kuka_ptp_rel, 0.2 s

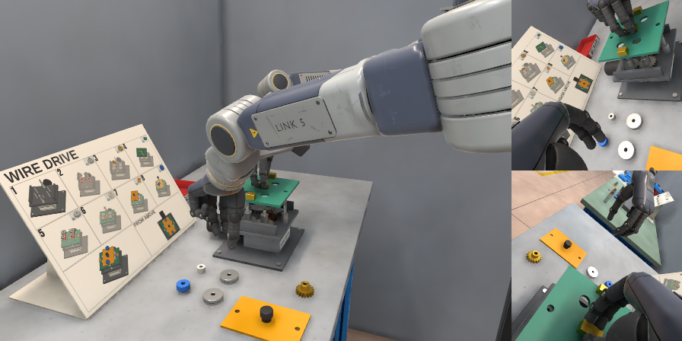R joints 29 67 -85 78 95 -62 -49, 486 -5 165, 0 3 -100, 0 100 3, 9, tips 15 34 124, 23 58 126, 6 58 126, -10 41 58, -21 40 52. L joints 77 87 -109 102 100 -37 -28, 451 268 171, 0 0 -100, -71 70 0, 38, tips 15 -20 124, 24 -73 126, 7 -73 125, -10 -40 66, -21 -39 60. Torso joints 680. Base. Camera 194 794 486, 34 -88 -33, -93 -36 0

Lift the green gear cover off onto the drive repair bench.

R: PTP_REL {A1 6.68, A2 -0.31, A3 -0.15, A4 5.83, A5 -0.06, A6 -2.44, A7 -0.16}
R: GRIP(0.0)
R: SET_ring({ring_x 0.2, ring_y 1.6, ring_z -1.4})
L: PTP_REL {A1 0.04, A2 0.04, A3 -0.04, A4 0.13, A5 -0.11, A6 0.07, A7 0.12}
